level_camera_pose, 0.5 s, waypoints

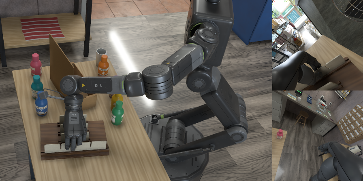R -68 735 1470, 0 100 0, -99 0 14, 96, tips 15 -12 123, 21 106 124, 4 106 125, -13 107 122, -28 104 102. L -86 1062 813, 2 100 -8, -20 8 98, 0, tips 15 -40 124, 24 -54 125, 6 -54 125, -10 -40 65, -21 -39 59. Base. Camera 1117, 10 68 73, 99 -14 0
R483684618500600500401500514096t500500500i500500500m500500500r500500500l500500500 L478765453502600492480508598000t500500500i500500500m500500500r500500500l500500500 B500500500

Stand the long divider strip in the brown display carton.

L478763453t501489497i498506497m499505497r500500494l501499495
